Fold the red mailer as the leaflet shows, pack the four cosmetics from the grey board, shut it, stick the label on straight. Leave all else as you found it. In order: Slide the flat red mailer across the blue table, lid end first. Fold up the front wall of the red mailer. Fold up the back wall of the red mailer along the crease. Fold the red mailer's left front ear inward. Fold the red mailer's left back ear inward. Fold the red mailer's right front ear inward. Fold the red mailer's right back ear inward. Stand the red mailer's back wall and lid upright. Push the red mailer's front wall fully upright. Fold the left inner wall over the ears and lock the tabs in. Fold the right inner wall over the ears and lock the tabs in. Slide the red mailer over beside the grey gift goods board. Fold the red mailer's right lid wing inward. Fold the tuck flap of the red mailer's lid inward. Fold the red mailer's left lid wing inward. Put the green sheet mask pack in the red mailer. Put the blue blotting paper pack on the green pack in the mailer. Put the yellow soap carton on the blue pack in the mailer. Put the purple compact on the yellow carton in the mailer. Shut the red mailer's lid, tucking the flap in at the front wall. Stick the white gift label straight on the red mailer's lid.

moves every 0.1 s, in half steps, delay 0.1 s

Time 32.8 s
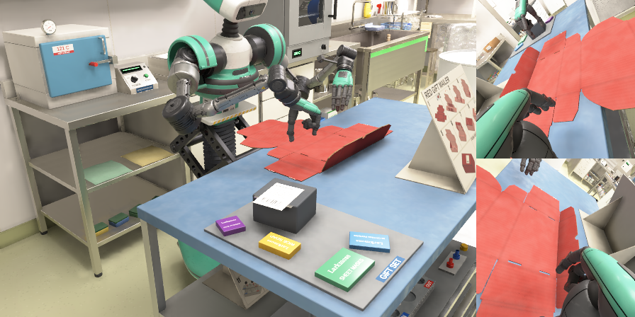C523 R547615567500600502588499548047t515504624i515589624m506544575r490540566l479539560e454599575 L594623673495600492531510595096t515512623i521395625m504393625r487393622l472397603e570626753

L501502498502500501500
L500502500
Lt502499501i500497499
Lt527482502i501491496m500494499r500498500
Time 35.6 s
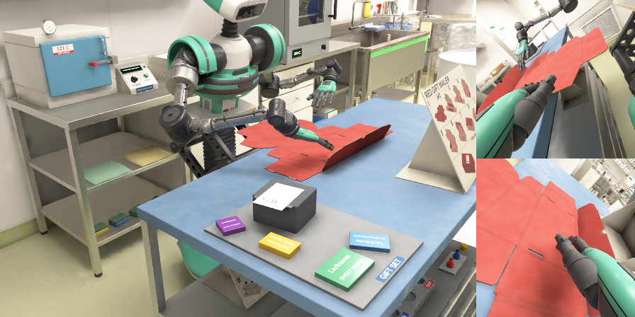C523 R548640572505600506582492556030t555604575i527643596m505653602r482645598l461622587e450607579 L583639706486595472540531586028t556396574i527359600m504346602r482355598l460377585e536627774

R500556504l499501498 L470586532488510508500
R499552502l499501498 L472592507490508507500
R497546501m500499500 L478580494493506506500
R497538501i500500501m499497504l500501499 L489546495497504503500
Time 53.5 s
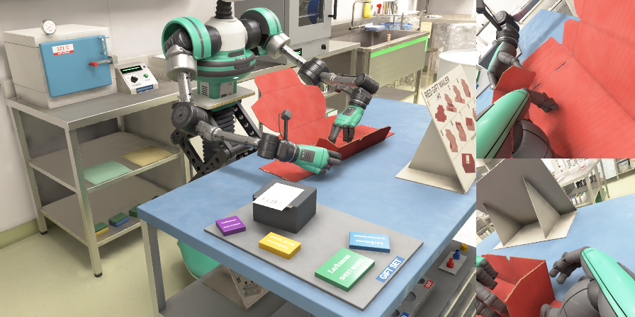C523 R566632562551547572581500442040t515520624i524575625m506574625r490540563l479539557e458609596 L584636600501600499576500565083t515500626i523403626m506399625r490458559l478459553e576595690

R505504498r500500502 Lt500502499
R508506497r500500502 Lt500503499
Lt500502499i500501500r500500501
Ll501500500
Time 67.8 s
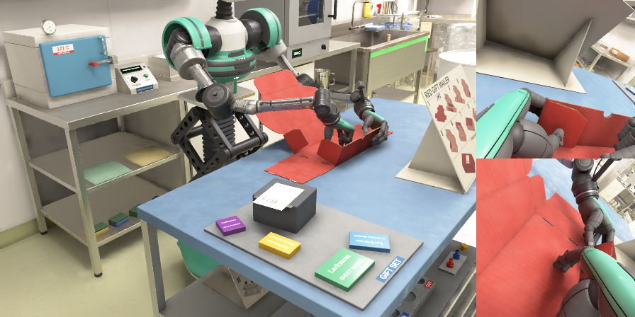C523 R578638590501600500571499570089t515493624i524596626m506599624r490541558l479540553e484594594 L608632600449547428419500558002t517455620i523437624m506439623r490459557l478459551e568616720

Rt500504501r500500503l500500503 L508504506500522500500i500499500m500500499
Rt500503501i500501500m500499501r500499503 L514504509500522500500t500502500m500499499
Rr500499503l501499503 L515504509502524501500t500502500i500498499m500499499
L519504511502524501500i500500499
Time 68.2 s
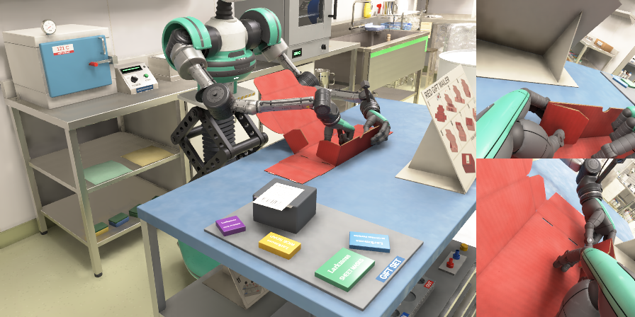C523 R578638590501600500571499570090t515493624i524597626m506599624r490541561l478540555e484594594 L608632602438547437429500571007t517457620i523434625m506437624r491460558l478460552e571613717

Rt500502500m500500501r500500502 L534504516500522500500t499511502i500494500m500493501r500500502l501500502
Rl500500501 L551502528499518502500t498512502i500497500m500495501r499500503l501501503
Ri500502499r500500501l500500501 L547498561499504502500t498520503i500491500m500490501r499500504l501501503
L532496598500488500500t499519502i500488500m500488501r500501503l500502503
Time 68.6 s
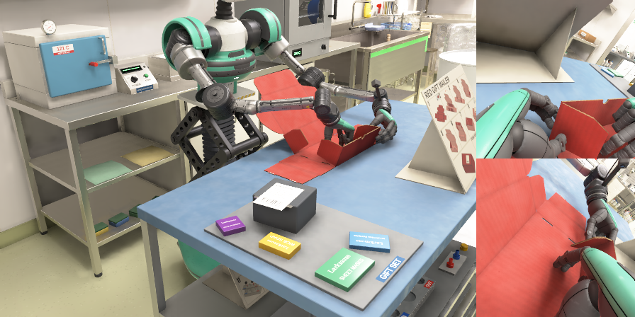C523 R578638590501600500571499570090t515493624i524597626m506599624r490541563l479539557e484594594 L614632607428547448442500581021t516466622i523429625m506432624r491460559l479460554e576607711

Rt500502501r500500501l500500501 L509498619503482499500t500516502i500489501m500489501r500500502l500500502
Ri500501500 L489496618502484501500i500494501r500500502l500500502
L466498612499486502500i500500501r500500502l501500502e454518637
L444500606499488502500t500502500r500500502
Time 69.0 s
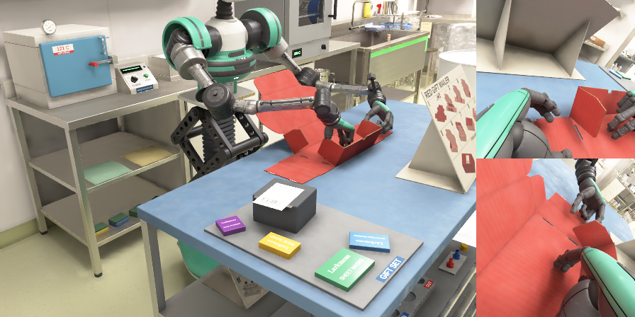C523 R578638590501600500571499570091t515492624i524599625m506598624r490541564l478539558e484594594 L617631630434548441433500575052t515486625i523417626m506420625r490460563l479461557e572613735

L430502600500488500500i500501500r500500502l500500502
L424504593500488500500
L419506584499490502500r500500502
L418508572501490503500
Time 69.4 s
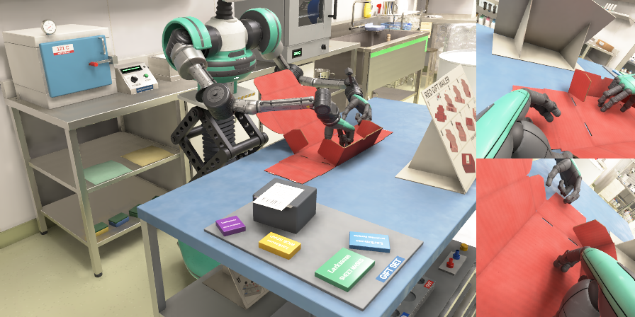C523 R578638590501600500571499570091t515493624i524599625m506598624r490541564l478539558e484594594 L603631653441548435426501567053t515487625i523419626m506419625r490460565l479462559e558613763

L418508554501488503500
L421506532499488502500
L427506495499488502500
L438504463500490500500
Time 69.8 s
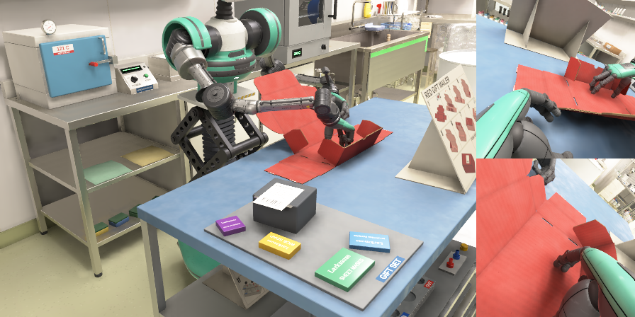C523 R578638590501600500571499570091t515493624i524599625m506598624r490541564l478539558e484594594 L586632665447547430420500560053t515487625i523419626m506419625r491460566l479461559e538609778

L472500447500486500500
L511500443500480500500
L531500444499476502500
L535500443499474502500
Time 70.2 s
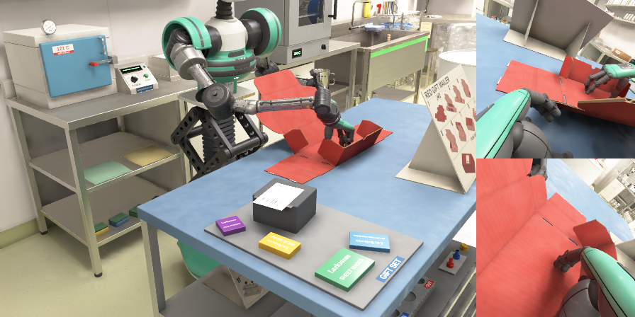C523 R578638590501600500571499570091t515493624i524599625m506598624r490541564l478539558e484594594 L579632656455547424414501551053t515487625i523419626m506419625r491460566l479461559e533612776

L531502442502474501500
L525502441503476499500
L517502440501482498500
L507504437500488500500i501497500e484528431
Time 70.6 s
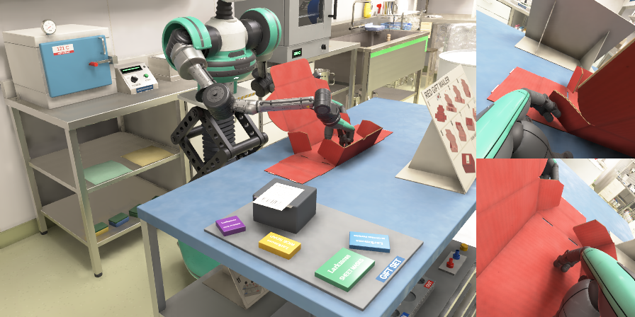C523 R578638590501600500571499570091t515493624i524599625m506598624r490541564l478539558e484594594 L585632646468547417407500536052t515487625i523421626m506419625r491460566l479461559e527623760

L495504438e503518451
L486502445502502501500t500498500i501501500m500502500e513510466
L488504455503514499500t500495500i500503500r500500499
L494504464500526500500t500492499i500505499m500504499r500499498l500499499
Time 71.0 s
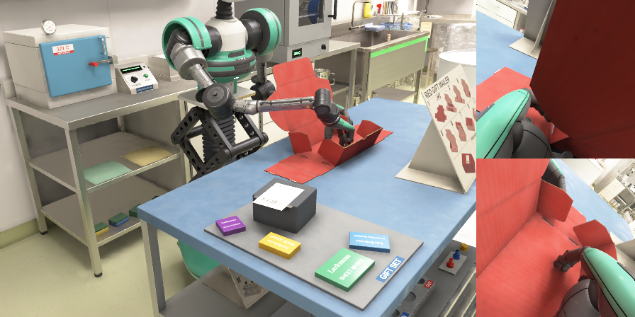C523 R578638590501600500571499570091t515493624i524599625m506598624r490541564l478539558e484594594 L585632632474546415404500529053t515487625i524418626m506419625r491460566l479461559e527628748

L501502478500528500500l500499498
L502500486500524500500t502490499i500504500m500504499r500500498
L501502489500522500500t502490499i500504500m500504500r499500498l501500498
L501502489500522500500t503489499i500505500m500504500r499500497
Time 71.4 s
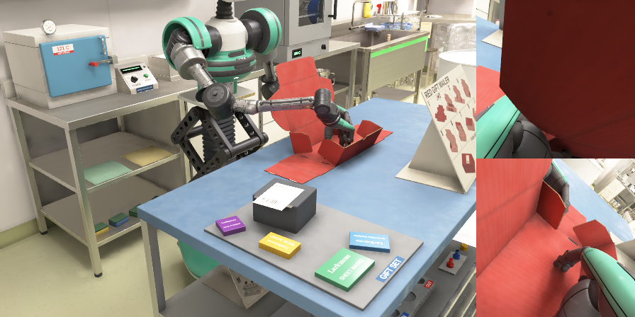C523 R578638590501600500571499570091t515493624i524599625m506598624r490541564l478539558e484594594 L583632628459547422412500547045t514483624i524423625m506423625r491459564l478460558e541625750

L501502489502526501500t502489499i499507500m500505500
L498502490502532501500t502488498i499507499m500505499r500499498l500499499
L497500492499532502500t502488498i499507499m500505499
L498500495499530502500t502487498i500507499m500505499l500500499
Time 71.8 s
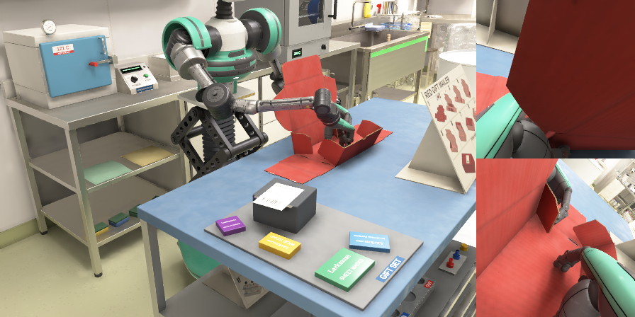C523 R578638590501600500571499570091t515493624i524599625m506598624r490541564l478539558e484594594 L582632627444547432423500563033t515477624i523428625m506429624r490459562l479460556e554621751

L498500499500524500500t502487498i500507499m500505499
L500500500500520500500t502487497i500507499m500505499r500500499
L500500500500514500500t502487497i500508499m500506499l500500499
L500500500500508500500t502487496i499508498m500506499
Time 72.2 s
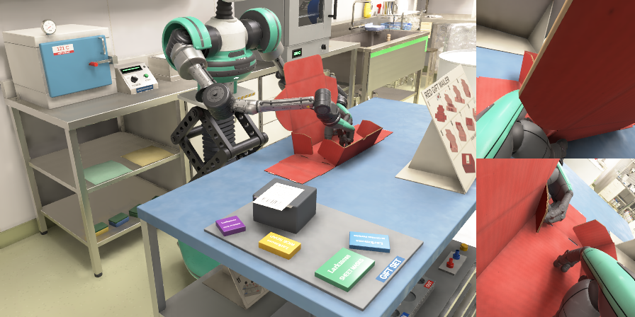C523 R578638590501600500571499570091t515493624i524599625m506598624r490541564l478539558e484594594 L580632628432547443436500577019t515468623i523434624m506435623r490459561l478460555e560618749

L500500500t502487496i499507498m500505499r500499499
L502500501t502486496i499507498m500505499l501499499
Lt502487496i500506499m500505499
Lt502487496i500506499m500506499r500500499
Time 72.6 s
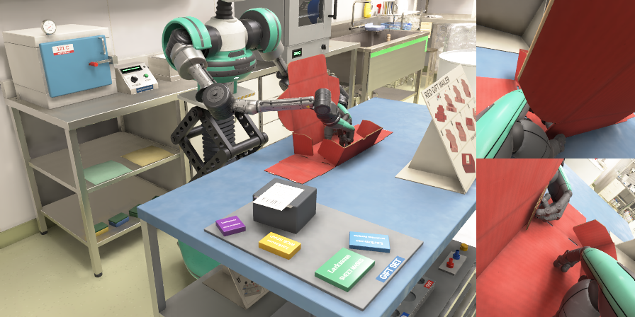C523 R578638590501600500571499570091t515493624i524599625m506598624r490541564l478539558e484594594 L579632628430547446439500579005t515462621i522441623m506441622r490458560l478460554e560618749

L503500497t502485495i499508498m500508498
Lt502483494i499509498m500509497r500500498l500500499
Lt502486495i499508498m500508497r500499498l500500498
Lt501488496i500506499m499507498r500499498
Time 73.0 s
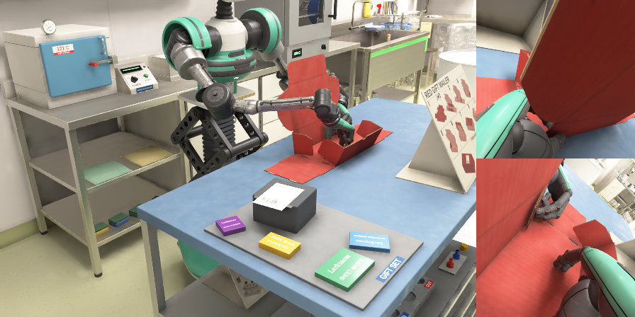C523 R578638590501600500571499570091t515493624i524599625m506598624r490541564l478539558e484594594 L579632629431547446439500579004t515461622i523442624m506442623r490458559l479459553e560618749

Lt501492497i500503499m499505498r500499498l500499498
Lt501495499i500501500m499503499
Lt501497499i500499500m500501499
L502500496t501499500i500498501
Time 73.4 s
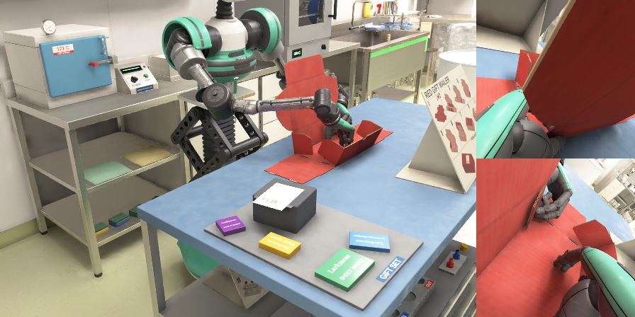C523 R578638590501600500571499570091t515493624i524599625m506598624r490541564l478539558e484594594 L579632629431547446439500579005t515463623i523443624m506443624r490457556l478458551e560618749

Lt501500500m500499500r500500501l500501501
L502502496i500499500r500501502l501501502
Lt501498500i500501500m500500501r500501503l501501503
hold
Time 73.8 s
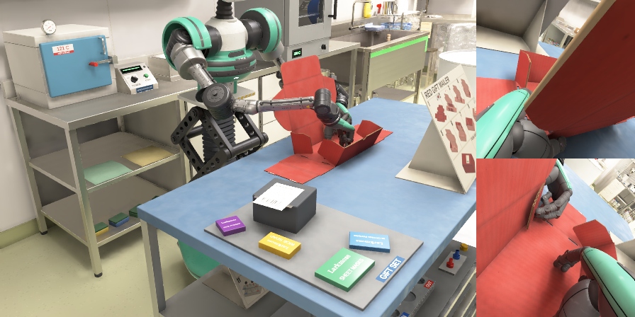C523 R578638590501600500571499570091t515493624i524599625m506598624r490541564l478539558e484594594 L579632629430547446439500579009t514465624i523441625m506442624r490458558l478459552e560618749

Lt501498500m500501500l500500501
L505502494502494501500t500499500i500499500m500500499r500500499l500500499
L506502492502486501500i500499500
L507504494500478500500t500500499m500499500
